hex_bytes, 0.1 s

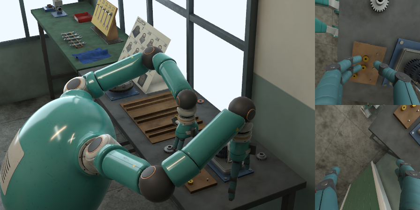R 203 845 1061, 0 100 1, 37 -1 93, 126, tips 0 -75 146, 12 74 147, -12 74 147. L 74 992 1399, 0 100 0, 84 0 55, 27, tips 0 23 146, 12 -22 147, -12 -22 147. Base. Camera 1070, -2 49 87, 100 4 0

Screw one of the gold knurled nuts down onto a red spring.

8008008008008008000008008008008008008008008008007E87FF844800800800C87800800800800800800800800800800800800
